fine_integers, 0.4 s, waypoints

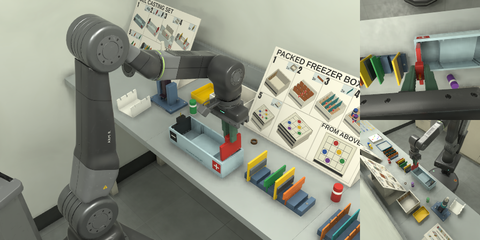R 467 -204 143, 6 -3 -100, 32 95 -1, 15. Camera -369 -595 906, 66 45 -60, 52 -85 -6
46660,-20392,14295,4961,30421,-313,1489

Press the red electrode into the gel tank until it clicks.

46660,-20392,13295,4967,30496,-208,0
